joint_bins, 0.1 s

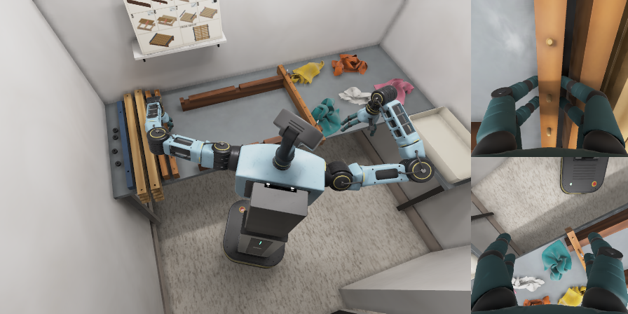R joints 145 80 -117 117 -69 110 128, 363 -348 316, 0 0 -100, 0 100 0, 112, tips 19 -66 131, 19 66 131, -19 66 131, -19 -66 131. L joints 63 90 -81 70 97 -73 -83, 358 643 53, 0 0 -100, -47 88 0, 23, tips 19 20 130, 19 -20 131, -19 -20 131, -19 20 131. Torso joints 681. Base. Camera -385 110 1245, 47 7 -88, 18 -98 2

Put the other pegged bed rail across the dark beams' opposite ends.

128 128 128 128 128 128 128 255 128 128 128 128 128 128 128 128 128 128 128 128 130 130 130 131 127 124 129 20 128 128 128 128 128 128 128 128 128 128 128 128 128 128 128 128
